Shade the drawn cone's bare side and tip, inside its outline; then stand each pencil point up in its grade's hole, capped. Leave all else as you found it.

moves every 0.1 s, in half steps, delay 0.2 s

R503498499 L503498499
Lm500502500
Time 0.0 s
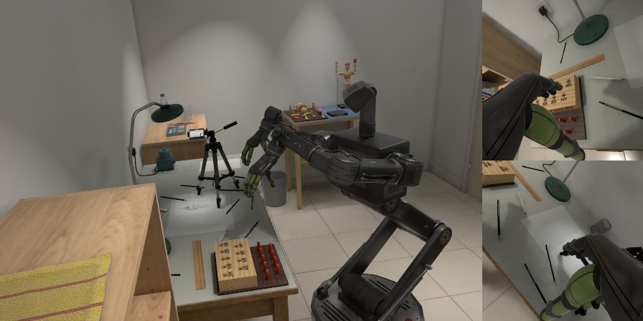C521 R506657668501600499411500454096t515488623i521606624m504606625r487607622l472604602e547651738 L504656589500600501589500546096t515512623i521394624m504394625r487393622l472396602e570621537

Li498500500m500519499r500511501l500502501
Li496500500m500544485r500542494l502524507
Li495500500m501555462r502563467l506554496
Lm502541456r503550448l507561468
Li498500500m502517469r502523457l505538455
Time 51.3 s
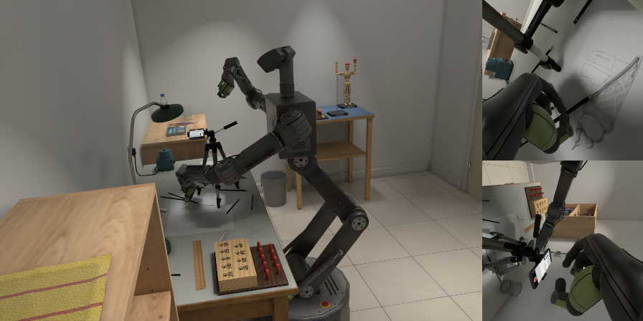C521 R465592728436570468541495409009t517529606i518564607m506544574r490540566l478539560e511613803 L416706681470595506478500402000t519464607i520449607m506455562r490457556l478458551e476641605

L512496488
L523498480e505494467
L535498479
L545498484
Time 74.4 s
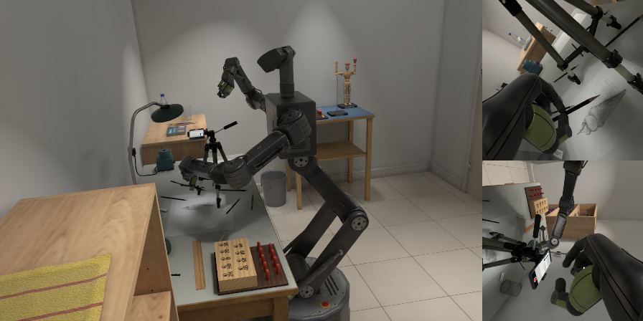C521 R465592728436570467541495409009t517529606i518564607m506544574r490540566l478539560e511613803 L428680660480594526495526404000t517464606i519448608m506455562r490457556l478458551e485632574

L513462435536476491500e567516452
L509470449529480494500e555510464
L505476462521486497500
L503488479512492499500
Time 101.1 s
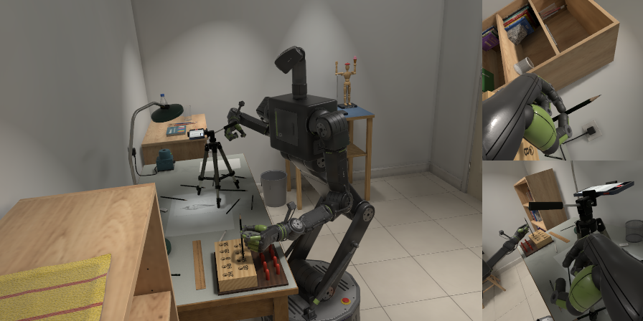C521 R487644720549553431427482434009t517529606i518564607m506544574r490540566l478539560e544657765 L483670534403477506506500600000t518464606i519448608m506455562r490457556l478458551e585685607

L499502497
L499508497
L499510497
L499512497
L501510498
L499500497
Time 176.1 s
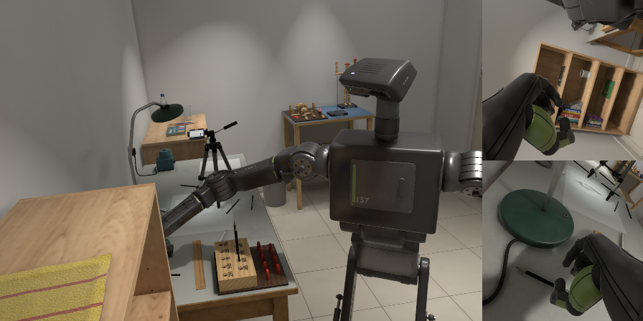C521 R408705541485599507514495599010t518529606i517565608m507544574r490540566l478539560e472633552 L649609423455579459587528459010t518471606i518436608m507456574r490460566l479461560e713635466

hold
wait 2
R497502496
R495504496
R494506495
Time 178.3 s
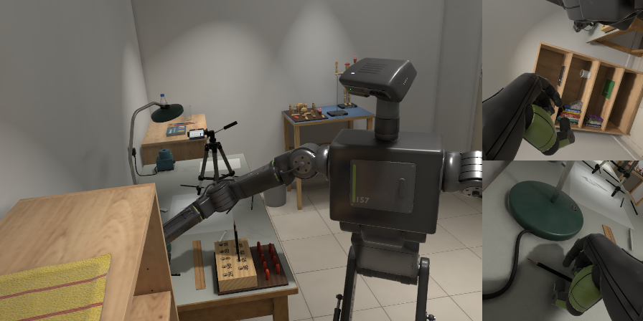C521 R405712539484599507513495599010t518529606i517565608m507544574r490540566l478539560e472640544 L649609423455579459587528459010t518471606i518436608m507456574r490460566l479461560e713635466

hold
hold
hold
hold
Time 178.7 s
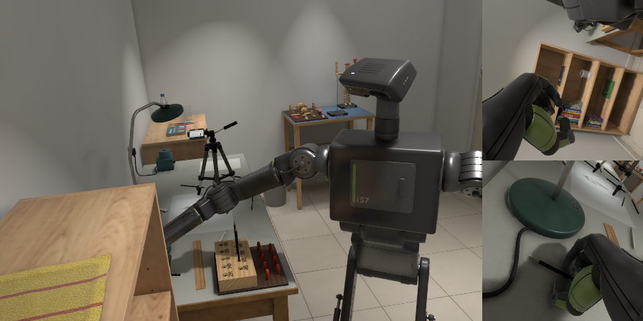C521 R405714539484599507513495599010t518529606i517565608m507544574r490540566l478539560e472641543 L649609423455579459587528459010t518471606i518436608m507456574r490460566l479461560e713635466

R500498500
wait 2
R500496500
R501498503
R500500504
R500502504
R501504503
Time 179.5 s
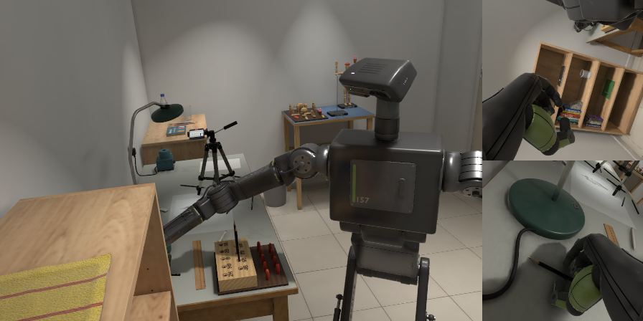C521 R405714540484599507513495599010t518529606i517565608m507544574r490540566l478539560e472641544 L649609423455579459587528459010t518471606i518436608m507456574r490460566l479461560e713635466

R503508499
R501498498
hold
hold
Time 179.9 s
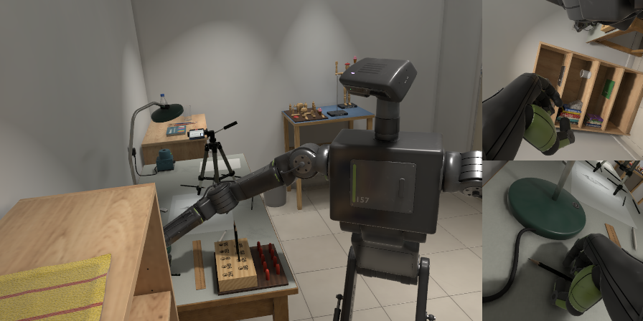C521 R405714540484599507513495599010t518529606i517565608m507544574r490540566l478539560e472641543 L649609423455579459587528459010t518471606i518436608m507456574r490460566l479461560e713635466

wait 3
Rt500501500i500498500
Rt500505500i501495500
Ri501495500
Ri501495500
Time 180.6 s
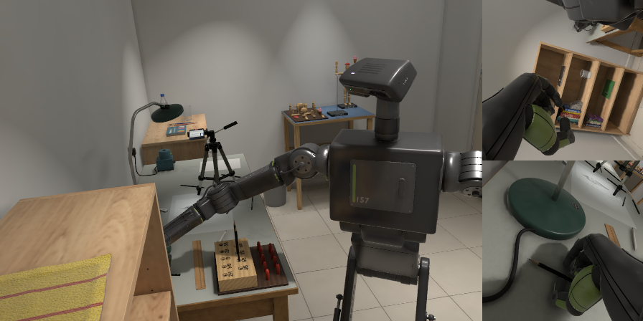C521 R405714540484599507513495599008t518530606i518563608m507544574r490540566l478539560e472641544 L649609423455579459587528459010t518471606i518436608m507456574r490460566l479461560e713635466

Ri501495500
Rt500501500i501495500
Rt500502500i500495500
Rt500503500i500495500
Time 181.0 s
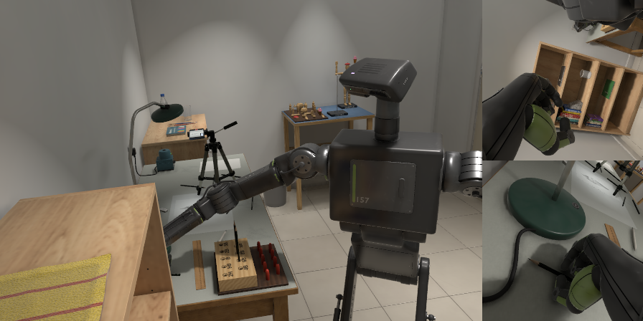C521 R405714540484599507513495599001t518534606i519556608m507544574r490540566l478539560e472641543 L649609423455579459587528459010t518471606i518436608m507456574r490460566l479461560e713635466

Rt500503500
Rt500503500
R501500498t500500499i500498499
R501502498t500502498i501496497m500500499r500500498l501500498
Rm500500497r500500497l501500497
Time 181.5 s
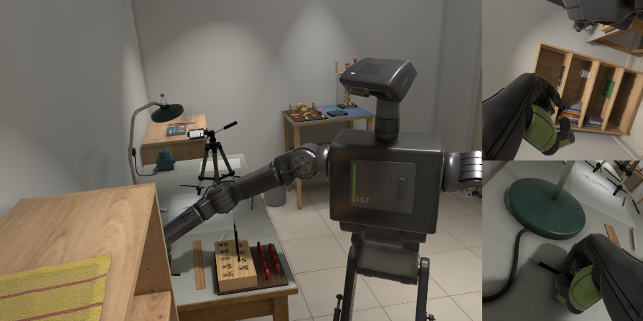C521 R405714540484599507513495599000t518537607i519553609m507544574r490540566l478539560e472641543 L649609423455579459587528459010t518471606i518436608m507456574r490460566l479461560e713635466

Rt500504498i501495497
Rm500500497r500500497l500500497
Rt500505498i501494497m500500497r500500497
R501502498t500506498m500500497l501501498
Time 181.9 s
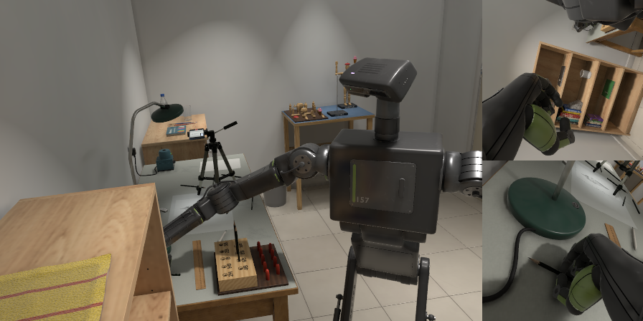C521 R405715540484599507513495599000t518536606i519552608m507544571r490540563l479539557e472641543 L649609423455579459587528459010t518471606i518436608m507456574r490460566l479461560e713635466

Ri501493496m500500497r500500497l501501498
hold
R500500500t501506497m500500497r500501497l500500498
hold
Rm500500497r500501498l500501498
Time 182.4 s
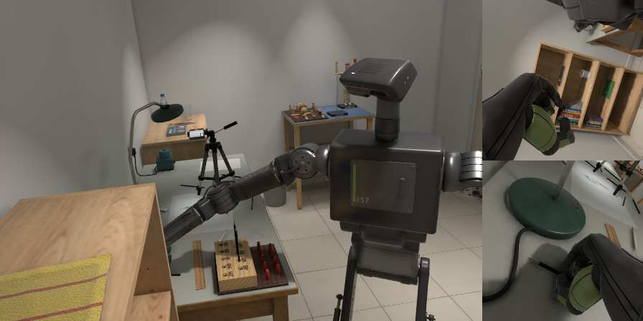C521 R405715540484599507513495599000t518537606i519552608m507544566r490541559l479540553e472641543 L649609423455579459587528459010t518471606i518436608m507456574r490460566l479461560e713635466

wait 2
R501496498t501510495i502490494m500501499r500501499l500501500
R501492498t501511494i502489493
R500484500t501512494r499501499l500501500
R501478498i502488492r499501499
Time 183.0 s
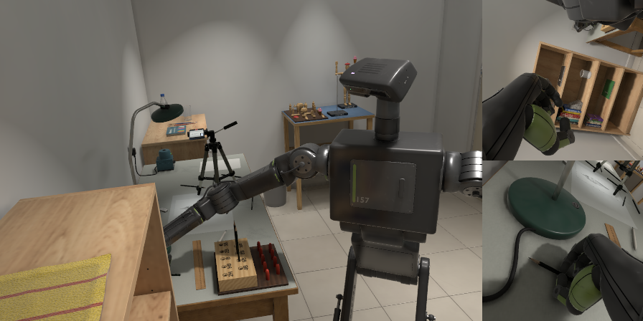C521 R405714540484599507513495599000t518537606i519552608m507544563r490542557l478541551e472641544 L649609423455579459587528459010t518471606i518436608m507456574r490460566l479461560e713635466

R504468491500498500500
R510456478498496499500
R519444456493490497500
R531440431487482494500
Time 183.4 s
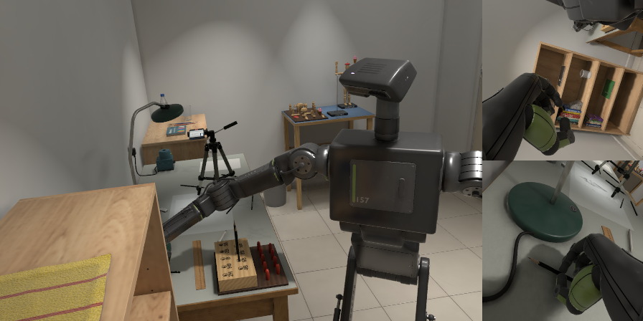C521 R405709539484599507513495599000t518537606i519552608m507545563r490543556l478542551e471637547 L649609423455579459587528459010t518471606i518436608m507456574r490460566l479461560e713635466

R542442414485478495500t501511494i502489493
R548446405483476494500i502488492
R550450402482474491500
R550456402482472491500
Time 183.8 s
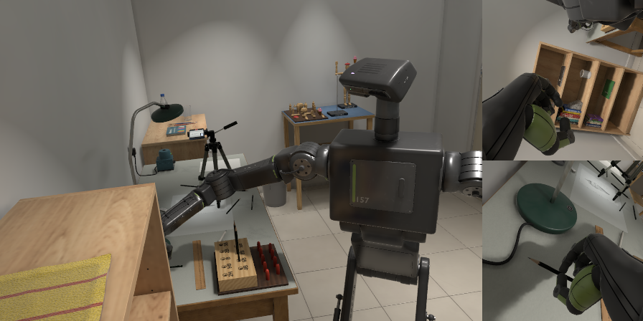C521 R412697523487599495499505600000t518537606i519552609m507545563r490543556l478542551e471630552 L649609423455579459587528459010t518471606i518436608m507456574r490460566l479461560e713635466

R552458401481472493500e495492493
R553458403481472493500e489478490
R554456406479470492500e490480489
R558456408478468491500e490480489
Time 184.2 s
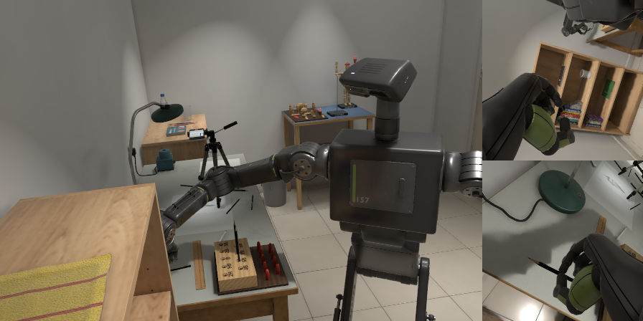C521 R424687501495598480480519596000t518537606i520552609m507545563r490543556l478542551e469628551 L649609423455579459587528459010t518471606i518436608m507456574r490460566l479461560e713635466

R561454410477468493500e492486489
R565452416476466495500e496500489
R568448419476464495500e495486493
R570446423473462496500e493478492
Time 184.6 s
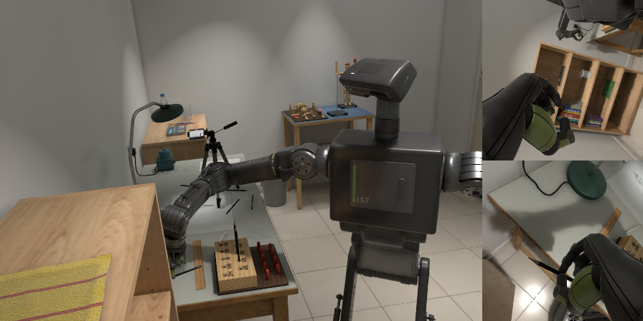C521 R435678483504594466462533586000t518537606i520552609m507545563r490543556l478542551e468625549 L649609423455579459587528459010t518471606i518436608m507456574r490460566l479461560e713635466

R572444428473462496500
R572442433471464495500
R571438432471466495500
R569436431471466495500t501512493
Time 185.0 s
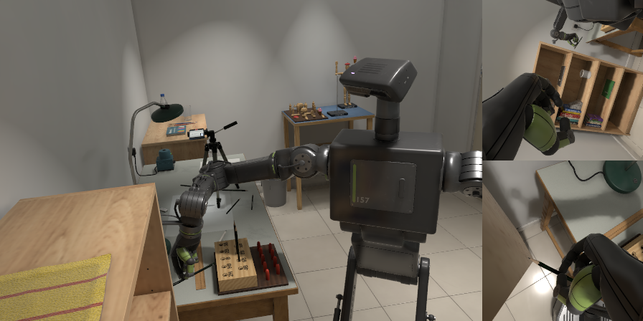C521 R453664464520584450439550561000t518537606i520552609m507545563r490543556l478542551e467624546 L649609423455579459587528459010t518471606i518436608m507456574r490460566l479461560e713635466

R563436428471466495500
R560436427469468494500
R557434423470468492500
R551430422470468492500
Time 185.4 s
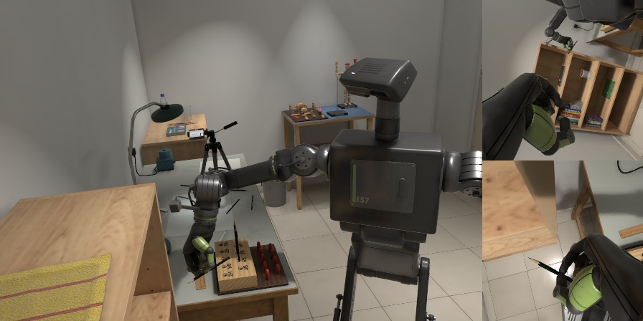C521 R468649449536572440429563532000t518536607i520551608m507545563r490543556l478542551e466630537 L649609423455579459587528459010t518471606i518436608m507456574r490460566l479461560e713635466

R547428421470468492500
R543430421472468493500
R536434424475470492500
R529442434477474493500
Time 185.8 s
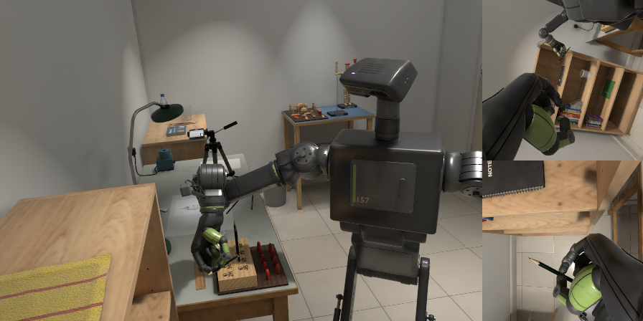C521 R480633431554556437428570500000t518536607i520551608m507545563r490543556l478542551e466634520 L649609423455579459587528459010t518471606i518436608m507456574r490460566l479461560e713635466

R523452447480480495500
R516464461485486495500
R509476476491492496500
R504490491496496498500
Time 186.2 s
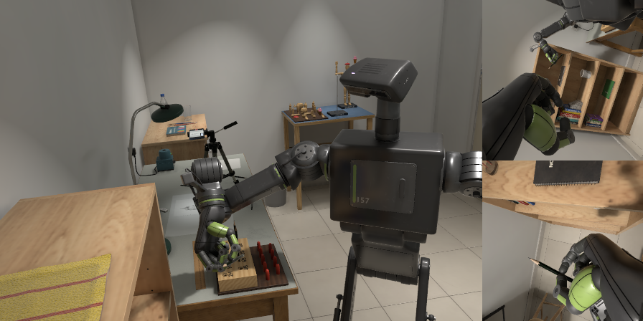C521 R487621418568544441433570476000t518536607i520551608m507545563r490543556l478542551e468634508 L649609423455579459587528459010t518471606i518436608m507456574r490460566l479461560e713635466

hold
hold
hold
hold
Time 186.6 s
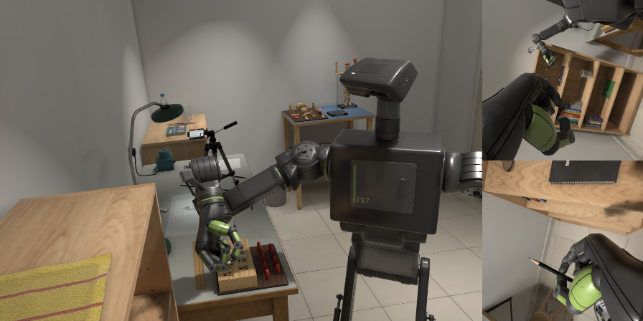C521 R488619415570541442435571472000t518536607i520551608m507545563r490543556l478542551e468634506 L649609423455579459587528459010t518471606i518436608m507456574r490460566l479461560e713635466

hold
R496500503
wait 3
B496498499
B487494496
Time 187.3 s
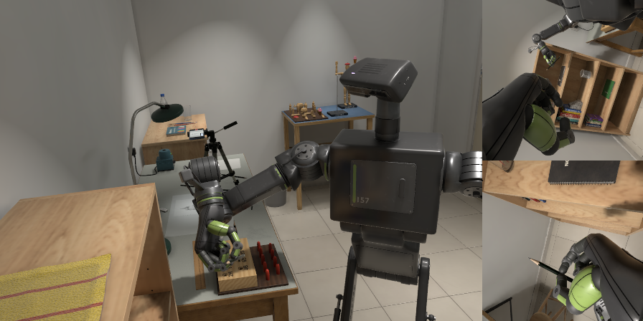C521 R488619416570541441435571472000t518536607i520551608m507545563r490543556l478542551e468634507 L649609423455579459587528459010t518471606i518436608m507456574r490460566l479461560e713635466

B474489491
B462484487
B452479485
Rt502513493i502489493 B447477484
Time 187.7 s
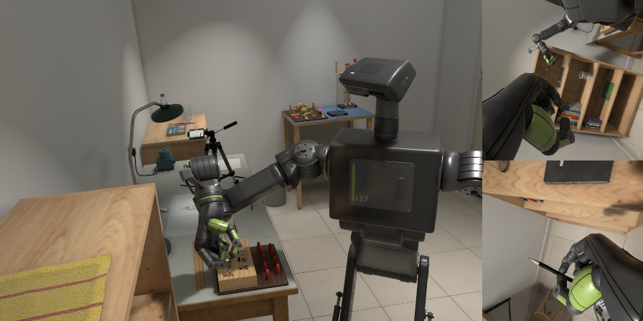C521 R486620424569542441434571474000t518536607i520551608m507545563r490543556l478542551e468634521 L648609428454580461586529457010t518471606i518436608m507456574r490460566l479461560e712635475

B445477483
B447478483
B452479484
B460482487
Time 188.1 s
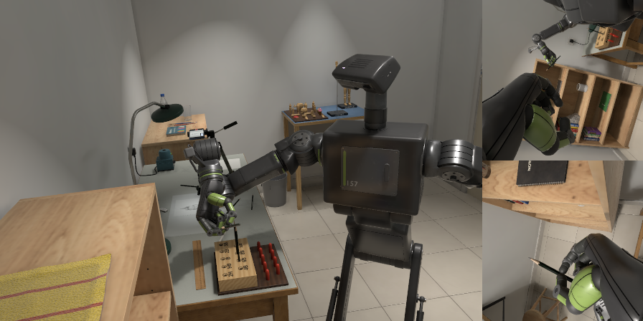C521 R484619458566541437433571477000t518537607i519551609m507545563r490543556l478542551e470634553 L645609453452579462584528453010t518471606i518436608m507456574r490460566l479461560e712635494

B470487490
B483493494
B493496497
B494491497
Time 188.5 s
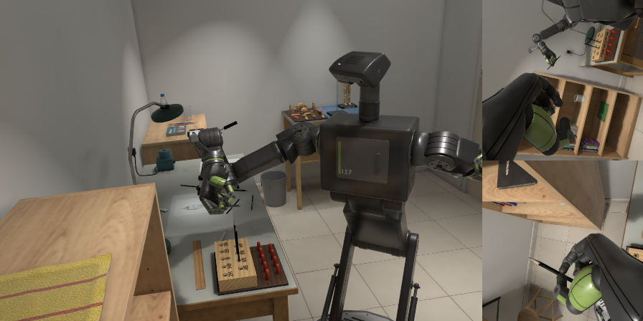C521 R483619480563541434432570479000t518537607i519551609m507545563r490543556l478542551e472634571 L644608470451579464582528450010t518471606i518436608m507456574r490460566l479461560e712635505

B487481494
B477470489
B469461486
B465454484
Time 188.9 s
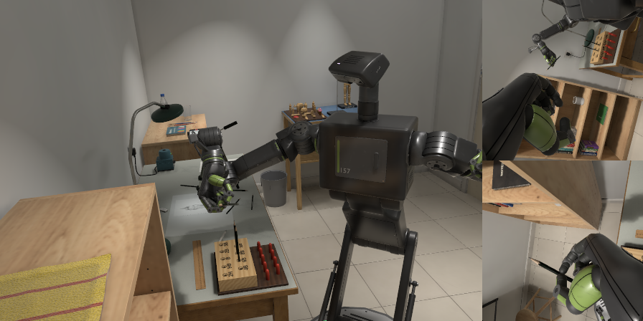C521 R480620484562542434432571481000t518537607i519551609m507545563r490543556l478542551e469634583 L640610471450580466581529449010t518471606i518436608m507456574r490460566l479461560e707635512

R501498507 B463452483
B464454483
B467458485
B473464487
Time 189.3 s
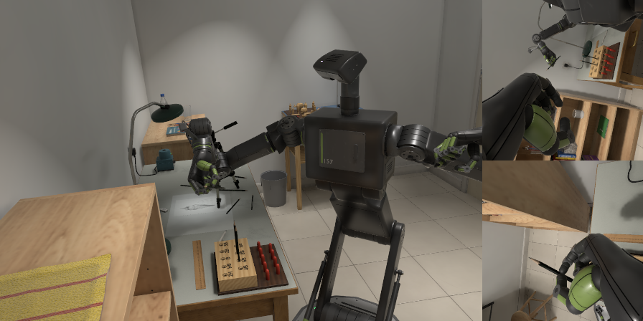C521 R468619514559541431431571483000t518537607i519551609m507545563r490543556l478542551e463634606 L628608494449579467579528445010t518471606i518436608m507456574r490460566l479461560e698635526

B480473490
B488484494
B495494498
hold
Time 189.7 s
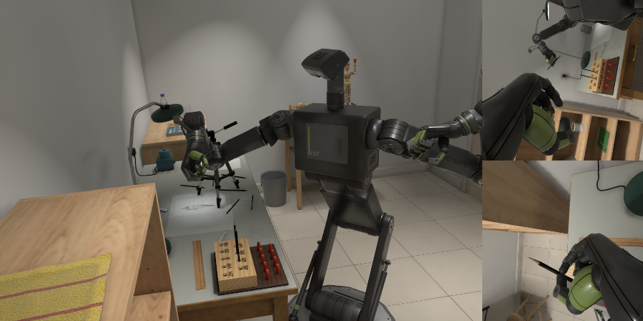C521 R459619540556541428431571486000t518537607i519551609m507545563r490543556l478542551e458634632 L618608513447579469576528442010t518471606i518436608m507456574r490460566l479461560e689635542

hold
hold
hold
hold
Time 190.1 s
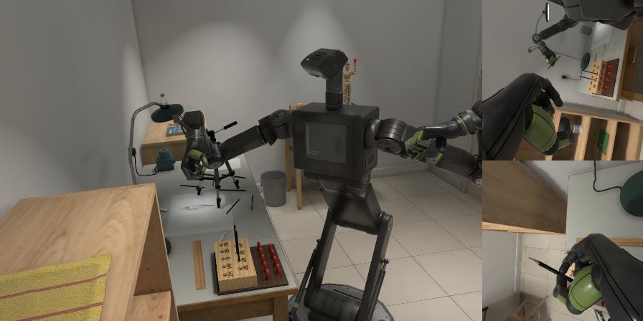C521 R459619538556541428430571486000t518537607i519551609m507545563r490543556l478542551e458634632 L618609512447579470576529442010t518471606i518436608m507456574r490460566l479461560e689635542

hold
hold
hold
R501520498484492501500
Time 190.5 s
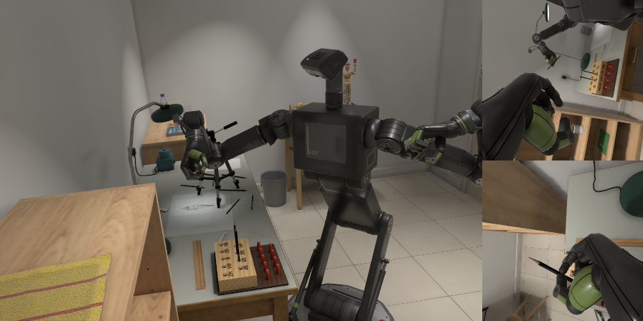C521 R459619539556541428431571486000t518537607i519551609m507545563r490543556l478542551e458634632 L618609513447579469576528442010t518471606i518436608m507456574r490460566l479461560e689635542

R498544499469484500500
R497566501457476502500
R496574498447472503500
R495580497441472503500
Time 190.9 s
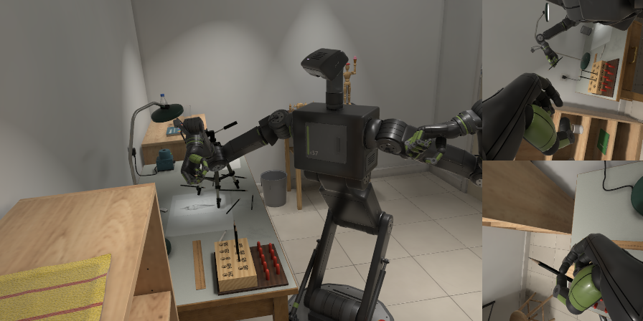C521 R459623539560533428432568474000t518537607i519551609m507545563r490543556l478542551e461640637 L618609512447579470576529442010t518471606i518436608m507456574r490460566l479461560e689635542

R495582497439472502500
R495584497441472503500
R495584496441472503500
R499586493440470504500
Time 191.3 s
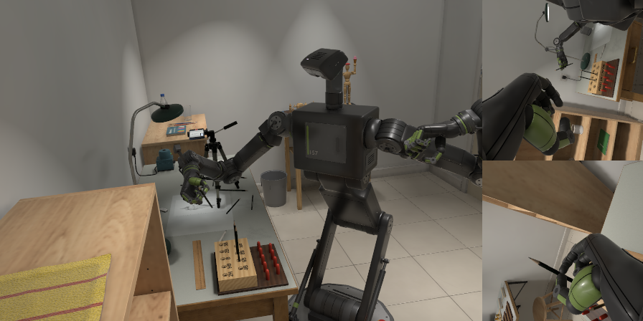C521 R458642539576501435441544432000t518537607i519551609m507545563r490543556l478542551e479665642 L618609513447579470576528442010t518471606i518436608m507456574r490460566l479461560e689635542

R509586491443472504500
R528578487456480503500
R545568484472488502500
R547552485488494503500
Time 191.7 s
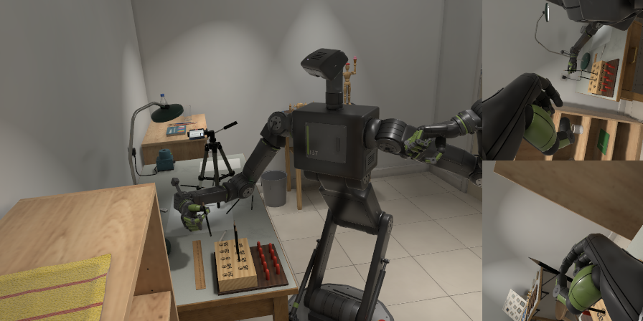C521 R460660538587479456457509410000t518537607i519551609m507545563r490543556l478542551e488672626 L618609513447579470576528442010t518471606i518436608m507456574r490460566l479461560e689635542

R538534490
R520518496499500502500
R504506500
hold
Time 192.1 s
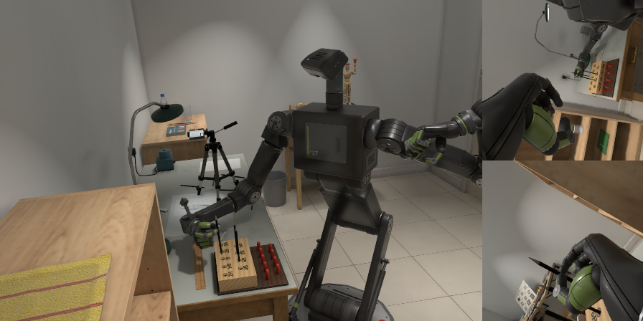C521 R470670535589477462461500408000t518537607i519551609m507545563r490543556l478542551e493675623 L618609513447579470576529442010t518471606i518436608m507456574r490460566l479461560e689635542

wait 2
R500498500
R500500500
R499502497
R498504495
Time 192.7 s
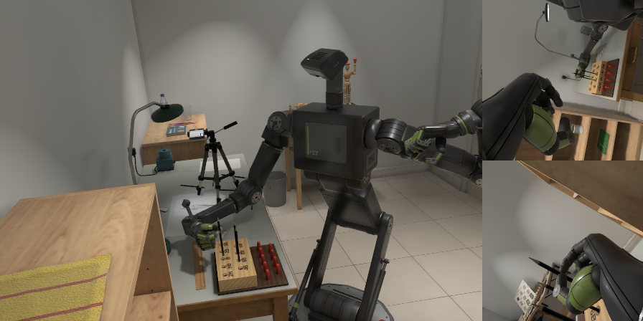C521 R470670535589477462461500408000t518537607i519551609m507545563r490543556l478542551e493674622 L618609513447579470576529442010t518471606i518436608m507456574r490460566l479461560e689635542

R498504495
R498508499
R499510502
R499508502
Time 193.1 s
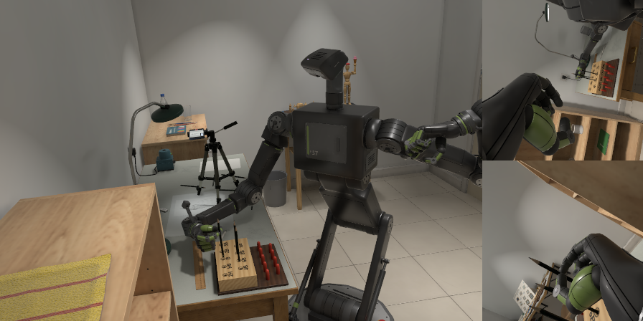C521 R469671533589477462461500408000t518537607i519551609m507545563r490543556l478542551e493674621 L618609513447579470576529442010t518471606i518436608m507456574r490460566l479461560e689635542

R499508502
R497510501
R497510501
R499498502
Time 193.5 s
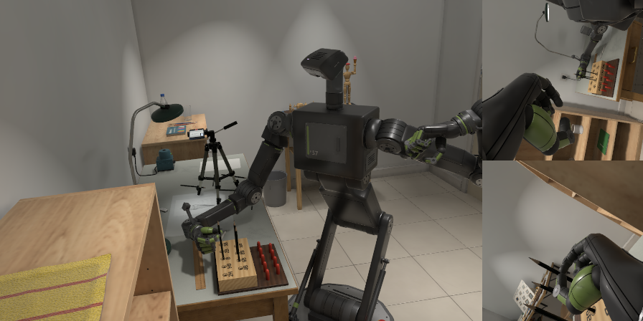C521 R470673534589477462461500408000t518537607i519551609m507545563r490543556l478542551e493674621 L618609513447579470576529442010t518471606i518436608m507456574r490460566l479461560e689635542

hold
hold
hold
hold
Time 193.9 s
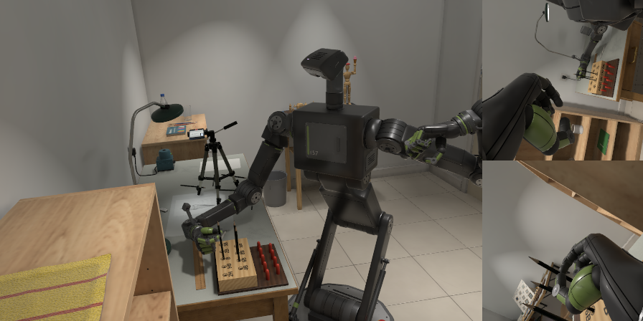C521 R469673534589477462461500408000t519537607i519551609m507545563r490543556l478542551e493674621 L618609513447579470576529442010t518471606i518436608m507456574r490460566l479461560e689635542

hold
L500526500507496503500
L502556496517492506500
L503578495524488509500
L503590493528484511500e489552579
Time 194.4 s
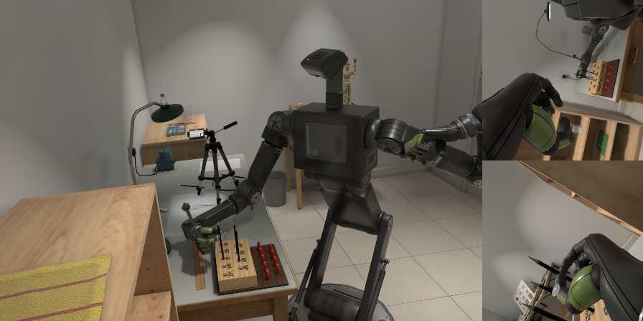C521 R469673534589477462461500408000t519537607i519551609m507545563r490543556l478542551e493674621 L618615512446580473577534446010t518471606i518436608m507456574r490460566l479461560e689640547

L503590495526484510500e486544575
L502580496522488509500e484534561
L500562496518490509500e485524544
L500546496514492507500
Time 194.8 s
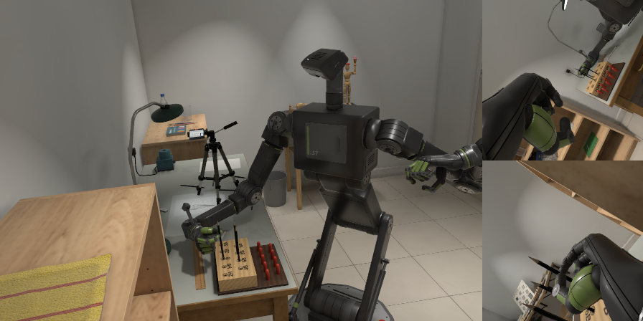C521 R469673534589477462461500408000t519537607i519551609m507545563r490543556l478542551e493674621 L619632511443580482579548461010t518471606i518436608m507456574r490460566l479461560e687648559

L501524498
hold
hold
hold
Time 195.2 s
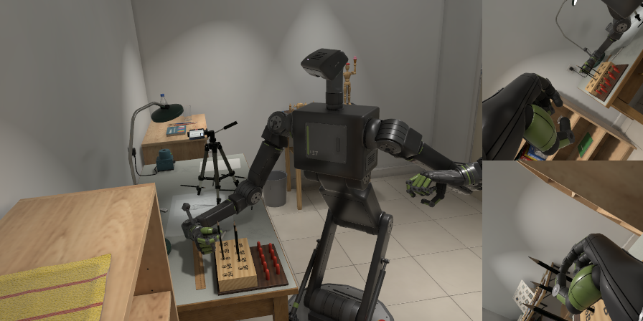C521 R469673534589477462461500408000t519537607i519551609m507545563r490543556l478542551e493674621 L619641511440579486578554469010t518471606i518436608m507456574r490460566l479461560e684652567

hold
L474478494515500492500
L444456491527500484500
L414446490527496480500
L392446490525490476500
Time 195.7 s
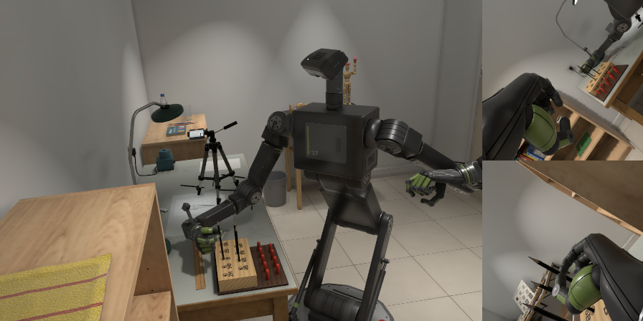C521 R470673534589477462461500408000t519537607i519551609m507545563r490543556l478542551e493674621 L615638510444582492580553472010t518471606i518436608m507456574r490460566l479461560e687646559

L379448497517488475500e512392379
L374452504509488478500e490378373
Rt500512492 L374456508506490478500e463372369
L375458511506492478500
